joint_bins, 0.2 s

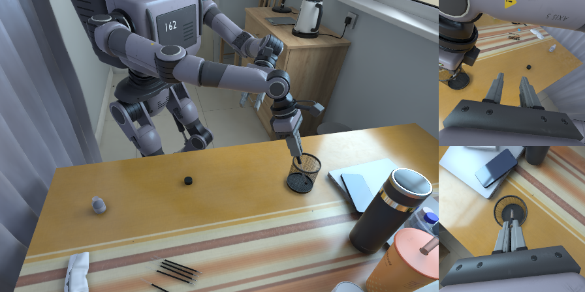R joints 86 8 -83 27 -104 64 15, 717 -188 128, 44 5 -90, 9 -100 0, 7. L joints 66 -6 -48 62 -106 64 -34, 539 -158 204, 12 -81 -57, -99 -15 1, 36. Torso joints 310. Camera 811 -779 624, -39 64 -66, 84 54 3

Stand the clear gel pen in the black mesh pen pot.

127 125 128 122 129 126 124 82 128 128 128 128 128 128 128 97 128
